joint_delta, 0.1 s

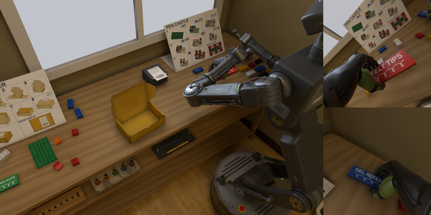R joints 37 9 -11 66 -23 -89 95, 608 -339 19, 27 2 -96, 5 -100 -1, 48, tips 15 14 125, 21 77 125, 4 77 125, -12 78 122, -27 78 109. L joints 58 27 -69 123 30 -103 75, 431 52 146, 0 0 -100, -100 1 0, 52, tips 15 -11 125, 20 -78 126, 3 -79 126, -13 -79 121, -28 -90 109. Torso joints 405. Base. Camera -330 937 1082, 57 -37 -73, -55 -84 0

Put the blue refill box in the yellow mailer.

R500500500500500500500492t500504500i500495500m500495500r500495500l500495500 L500500500500500500500485t499482497i501510498m500506499r500502500l500500500 B500500500
